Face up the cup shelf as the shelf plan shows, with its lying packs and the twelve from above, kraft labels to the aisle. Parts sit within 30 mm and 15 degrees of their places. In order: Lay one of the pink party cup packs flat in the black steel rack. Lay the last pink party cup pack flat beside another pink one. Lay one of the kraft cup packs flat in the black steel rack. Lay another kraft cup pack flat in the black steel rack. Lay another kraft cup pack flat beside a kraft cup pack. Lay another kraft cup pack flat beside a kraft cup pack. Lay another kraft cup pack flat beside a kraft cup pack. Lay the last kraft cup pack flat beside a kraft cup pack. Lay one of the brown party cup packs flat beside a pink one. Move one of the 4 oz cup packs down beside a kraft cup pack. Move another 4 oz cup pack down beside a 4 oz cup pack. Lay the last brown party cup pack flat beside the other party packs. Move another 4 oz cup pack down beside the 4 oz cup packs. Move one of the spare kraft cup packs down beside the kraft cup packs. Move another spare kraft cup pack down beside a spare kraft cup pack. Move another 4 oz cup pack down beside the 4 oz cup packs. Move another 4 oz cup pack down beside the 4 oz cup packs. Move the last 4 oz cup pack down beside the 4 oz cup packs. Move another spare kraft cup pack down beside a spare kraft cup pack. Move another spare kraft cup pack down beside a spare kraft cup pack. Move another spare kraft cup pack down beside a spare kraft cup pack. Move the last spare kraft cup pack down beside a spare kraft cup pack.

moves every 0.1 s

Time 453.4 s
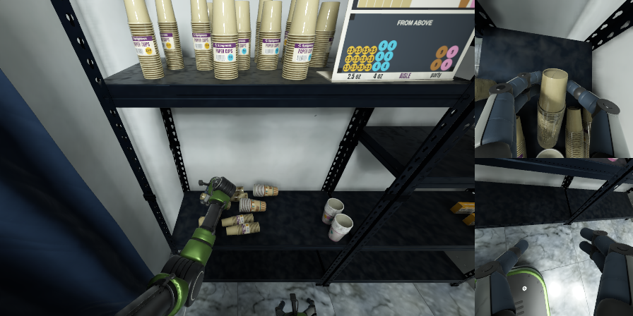C538 R555714297532574559594468489081t500450645i512548647m488548647e560644179 L459688404445582515505486599034t500526645i512476646m488474647e462646296 E500538

L497485504506506522500
L497485504506506522500
L496486503506507523500
L495487503506507523500
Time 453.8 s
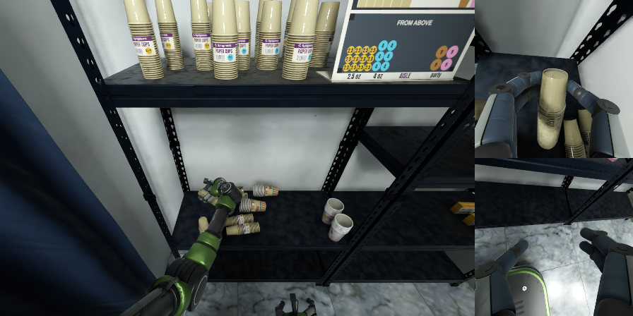C538 R555714297532574559594468489081t500450645i512548647m488548647e560644179 L457683406427564525516482597034t500526645i512476646m488474647e465647294 E500538

L495488504506508522500
L494490505505509522500
L494492506504509522500
L494493508504510522500
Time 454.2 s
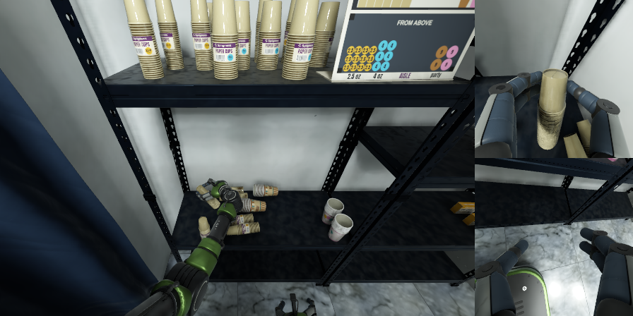C538 R555714297532574559594468489081t500450645i512548647m488548647e560644179 L455679408417545534529482594034t500526645i512476646m488474647e465648292 E500538

L493495509503510521500
L492497509503511521500
L491498509502511521500
L490500509502511521500
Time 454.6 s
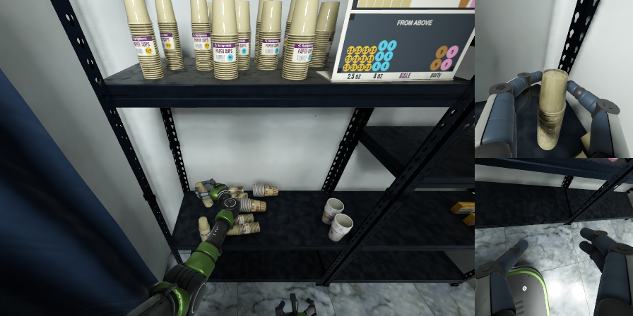C538 R555714297532574559594468489081t500450645i512548647m488548647e560644179 L452677412414520547546489588034t500526645i512476646m488474647e464650291 E500538

L489500509501511520500
L490502507501510517500
L491502505500509513500
L494501503500506508500
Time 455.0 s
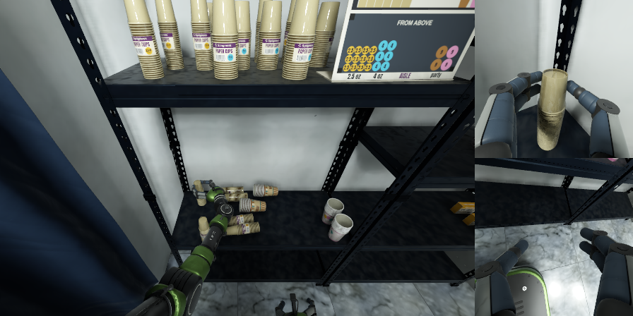C538 R555714297532574559594468489081t500450645i512548647m488548647e560644179 L449678415418503557557498582034t500526645i512476646m488474647e461651290 E500538

L496500501
hold
hold
hold
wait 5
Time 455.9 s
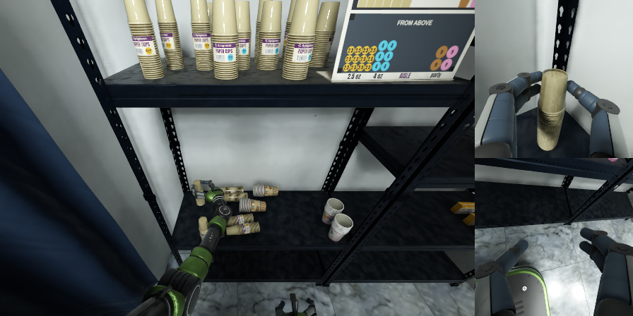C538 R555714297532574559594468489081t500450645i512548647m488548647e560644179 L449678415419501558558499581034t500526645i512476646m488474647e460651289 E500538

L498505499
L498511499
L498515500
L499514500
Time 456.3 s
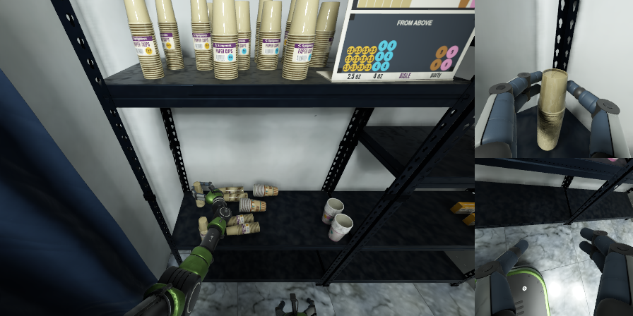C538 R555714297532574559594468489081t500450645i512548647m488548647e560644179 L448682415419501558558500581034t500526645i512476646m488474647e460651291 E500538

L499511500
L499509499t500490497i500509497m500510497
Lt500497499i500503499m500504499
Lt500501500i500499500m500499500
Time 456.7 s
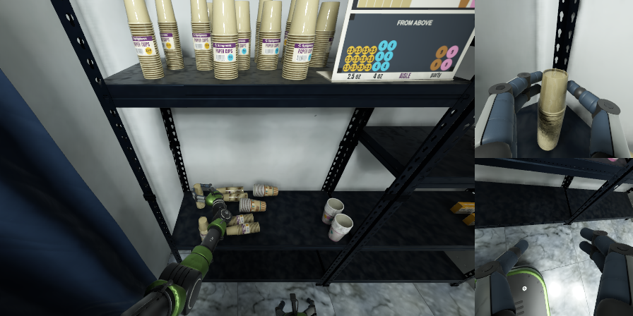C538 R555714297532574559594468489081t500450645i512548647m488548647e560644179 L448685415419501558558499581036t500528645i512476646m488474647e461649293 E500538

Lt500502500i500498500m500497500
Lt500503500i500497500m500496500
Lt500503500i500496500m500496500
Lt500503500
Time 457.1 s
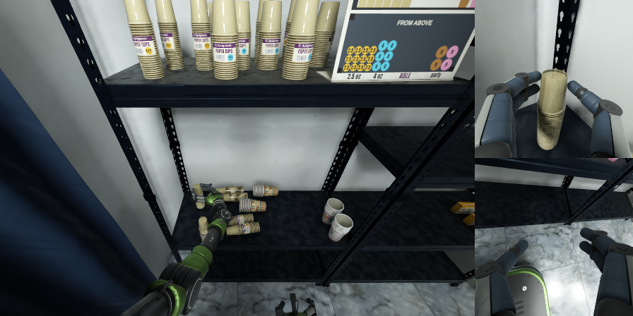C538 R555714297532574559594468489081t500450645i512548647m488548647e560644179 L448685415419501558558499581043t500531645i512472647m488469647e461649293 E500538

Lt500501500i500496500
Lt500501500
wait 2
L506492495
L513484490
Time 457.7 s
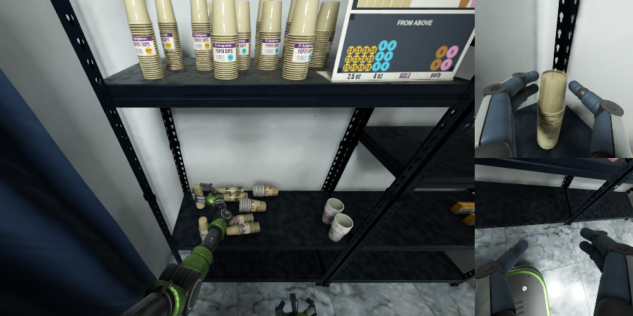C538 R555714297532574559594468489081t500450645i512548647m488548647e560644179 L449684415419501558558499581046t500532645i512469647m488468647e461649292 E500538

L520474484501498498500
L523469480503497494500t500505500i500496500m500496500
L519472481505494489500
L513479484506491485500i500496500
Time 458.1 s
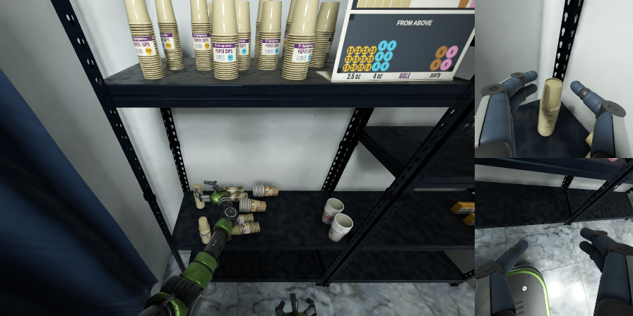C538 R555714297532574559594468489081t500450645i512548647m488548647e560644180 L456675409416506555554492584053t500536645i512466647m488466647e462653285 E500538

L506486488507489482500
L503490490508488481500
L500493492509488480500
L499495492509488480500
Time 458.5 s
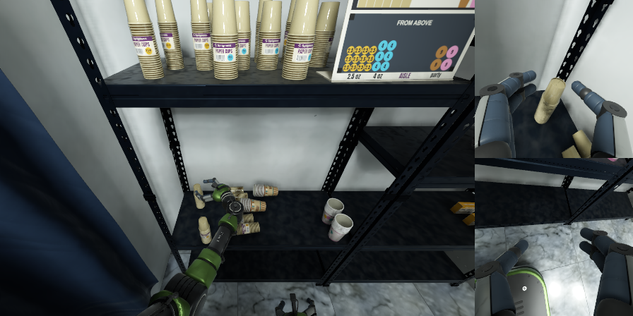C538 R555714297532574559594468489081t500450645i512548647m488548647e560644179 L456672405413521544539474588055t500537645i512465647m488465647e464652286 E500538

L499496494509488480500
L499496494509488480500
L498497495509488481500
L497498495509488481500
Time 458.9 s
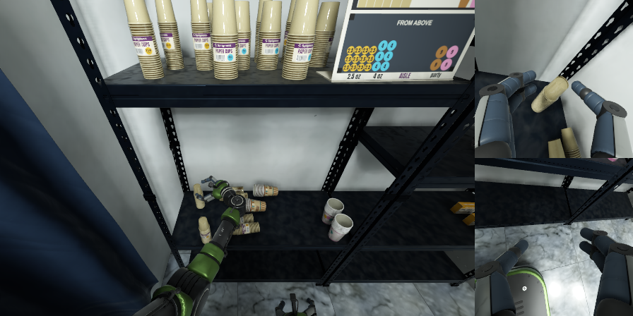C538 R555714297532574559594468489081t500450645i512548647m488548647e560644179 L456672403414537535518458589055t500537645i512465647m488465647e466650289 E500538

L497498495509488481500
L497499495510488481500
L498499496510488481500
L498499496510488481500
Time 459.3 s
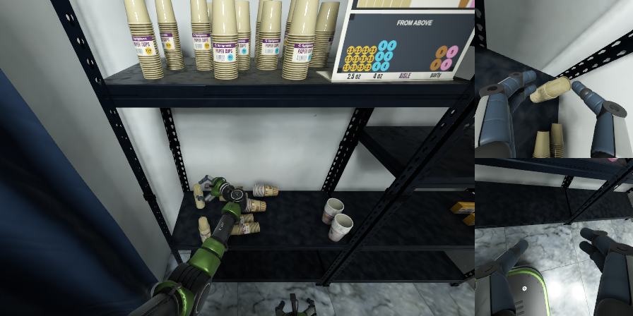C538 R555714297532574559594468489081t500450645i512548647m488548647e560644179 L455672402420552529495446584055t500537645i512465647m488465647e467648291 E500538

L498499496510488481500
L498500496510487482500
L498501497510487482500
L499501497510487482500
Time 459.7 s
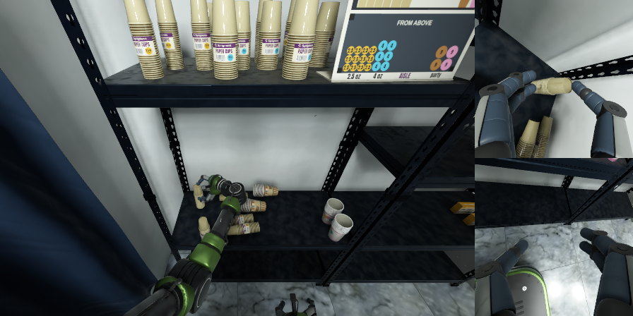C538 R555714297532574559594468489081t500450645i512548647m488548647e560644179 L455673401429566525471441575055t500537645i512465647m488465647e467647294 E500538

L499501497510487482500
L498501497510487482500
L498501497510487482500
L498501498511487483500
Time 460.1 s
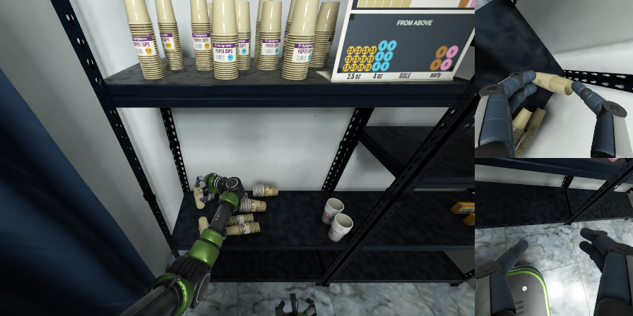C538 R555714297532574559594468489081t500450645i512548647m488548647e560644179 L455673400439576523451441564055t500537645i512465647m488465647e466646296 E500538

L499502498511486483500
L500502498511486483500
L500502498511486483500
L500502498511486483500
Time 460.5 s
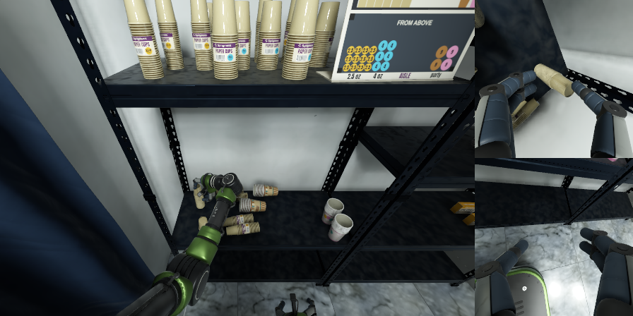C538 R555714297532574559594468489081t500450645i512548647m488548647e560644179 L455675400453584525428446544055t500537645i512465647m488465647e466645297 E500538

L500502499511486483500
L500502499510486484500
L500502499510485484500
L500503499511485484500
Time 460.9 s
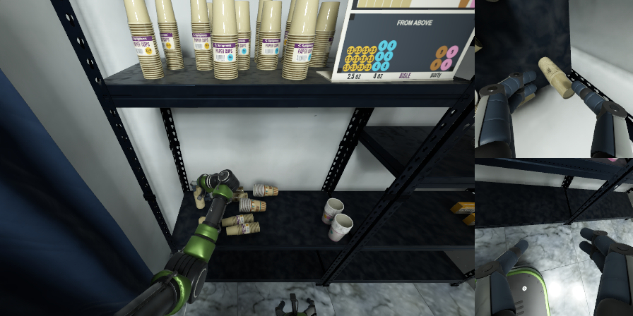C538 R555714297532574559594468489081t500450645i512548647m488548647e560644179 L456676400465589529413458525055t500537645i512465647m488465647e464645298 E500538

L500503500511485484500
L500503500511485484500
L501503501510484484500
L501503501510484485500
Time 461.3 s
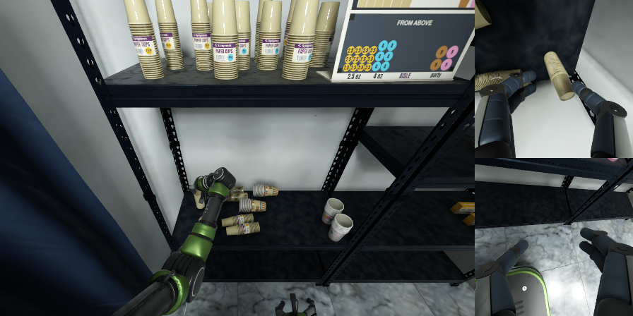C538 R555714297532574559594468489081t500450645i512548647m488548647e560644179 L456677400476591535404473504055t500537645i512465647m488465647e463645298 E500538

L501503501510484485500
L501502501511484485500
L501502502511484485500
L501502502510483485500
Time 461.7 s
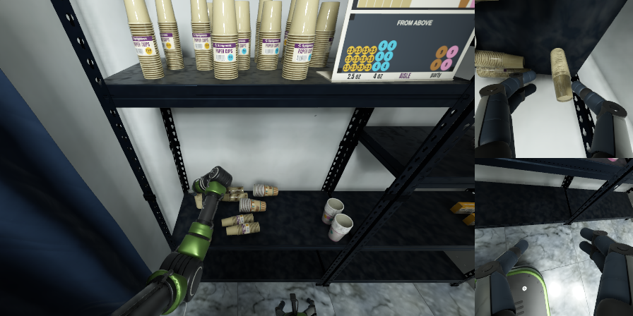C538 R555714297532574559594468489081t500450645i512548647m488548647e560644179 L457678401484589543402491483055t500537645i512465647m488465647e461645298 E500538

L502502502510483486500
L502502502510483486500
L502502502510483486500
L501502502509484486500
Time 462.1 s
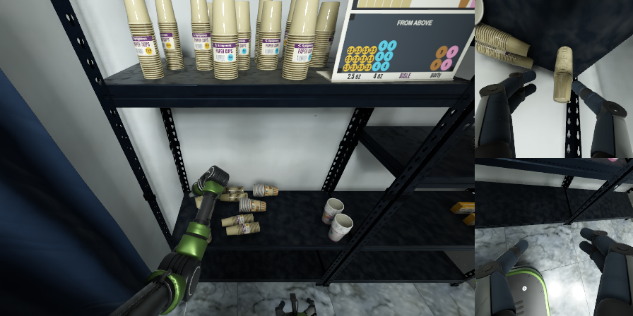C538 R555714297532574559594468489081t500450645i512548647m488548647e560644179 L458679402490586550407510463055t500537645i512465647m488465647e460645298 E500538

L501501502506488490500
hold
hold
hold
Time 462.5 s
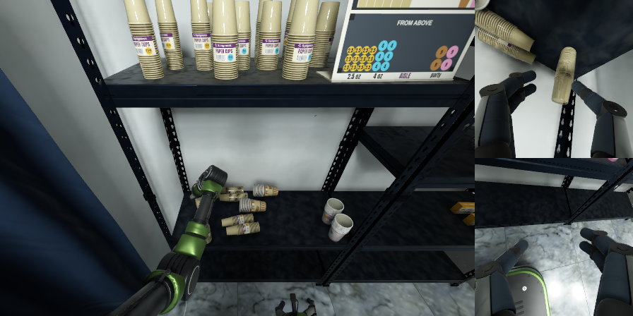C538 R555714297532574559594468489081t500450645i512548647m488548647e560644179 L458680403491585553412518457055t500537645i512465647m488465647e459645298 E500538

hold
L501499500503495496500
L501499501507489492500
L502499502509484488500
L502499502509482487500
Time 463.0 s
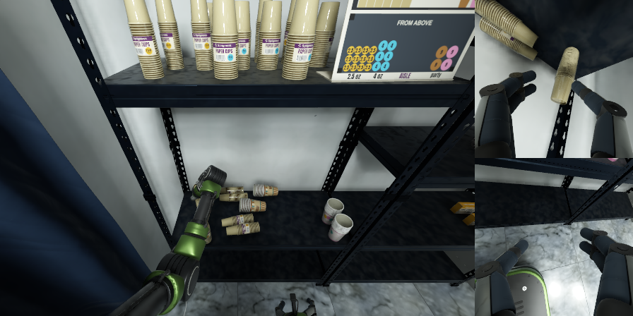C538 R555714297532574559594468489081t500450645i512548647m488548647e560644179 L459679403492582557418527450055t500537645i512465647m488465647e459646298 E500538

L502499503509481487500
L501500503508481487500
L501499504508481487500
L501499504508481487500
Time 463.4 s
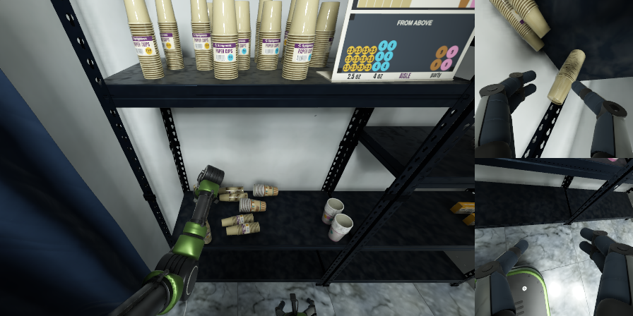C538 R555714297532574559594468489081t500450645i512548647m488548647e560644179 L459679405491577563436544437055t500537645i512465647m488465647e458645298 E500538

L502498504508481487500
L502497504507481487500
L501497505507481487500
L501497505506480488500
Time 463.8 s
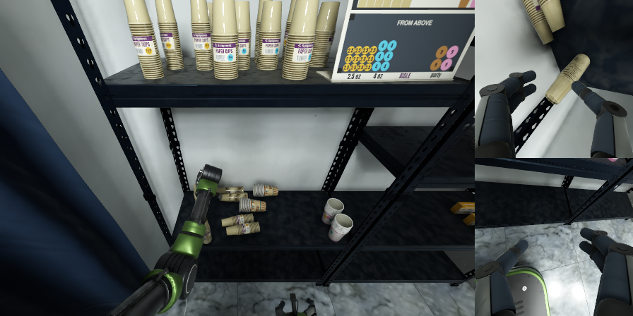C538 R555714297532574559594468489081t500450645i512548647m488548647e560644179 L460679407487573567459557429055t500537645i512465647m488465647e457645299 E500538

L500496505506480488500
L500496504506480488500
L500496504506480487500
L500496504506480487500
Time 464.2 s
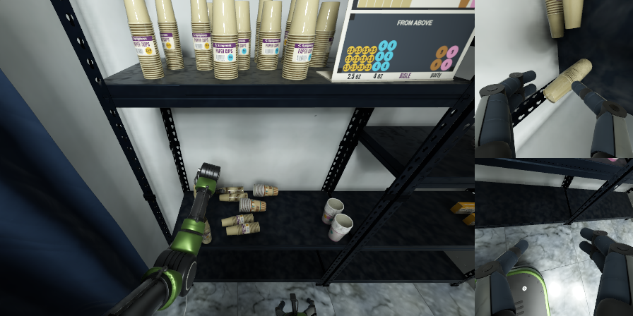C538 R555714297532574559594468489081t500450645i512548647m488548647e560644179 L460678408481571568485567427055t500537645i512465647m488465647e457644300 E500538

L500495504505479488500
L499496503504479488500
L499495503504480488500
L499496502504480488500
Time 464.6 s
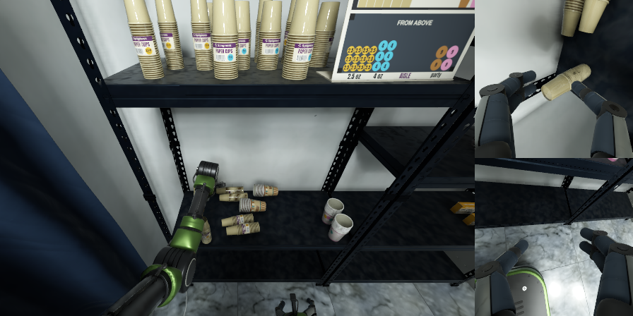C538 R555714297532574559594468489081t500450645i512548647m488548647e560644179 L460677410475570566513571430055t500537645i512465647m488465647e456643302 E500538

L498495502504480488500
L498496502504479487500
L497496502503479487500
L497496502503479487500
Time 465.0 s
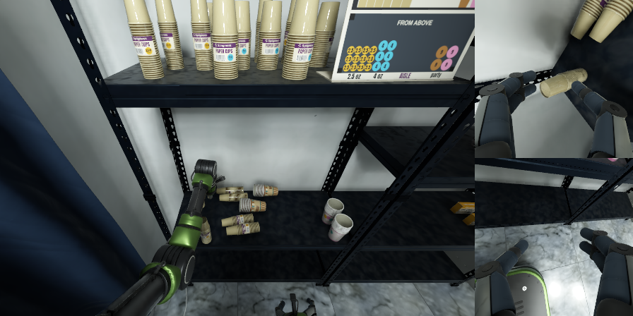C538 R555714297532574559594468489081t500450645i512548647m488548647e560644179 L459675411469572563539570440055t500537645i512465647m488465647e455642303 E500538

L497496501503479488500
L497495501503479488500
L497495501502480488500
L496495501502480487500
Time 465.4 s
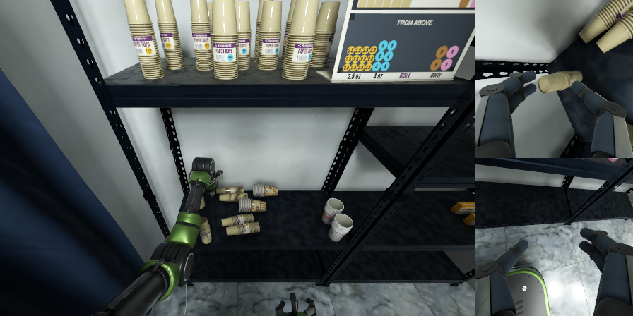C538 R555714297532574559594468489081t500450645i512548647m488548647e560644179 L458674411465574557562564454055t500537645i512465647m488465647e454641304 E500538

L496495501501480487500
L496496501501479487500
L496495501501479487500
L496495500501479487500
